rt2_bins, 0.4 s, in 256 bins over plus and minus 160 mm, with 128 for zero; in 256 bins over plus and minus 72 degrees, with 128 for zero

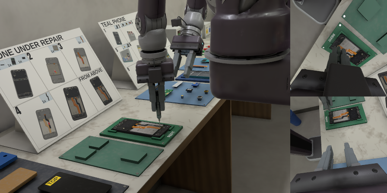R 371 -228 118, 0 67 -75, 100 1 1, 32. L 348 -25 88, 0 0 -100, 89 46 0, 12. Base. Camera -75 730 428, 49 -80 -34, -87 -49 -9

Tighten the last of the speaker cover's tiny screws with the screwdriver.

0 128 128 128 128 128 128 168 127 128 126 129 128 73 254 128 128 128
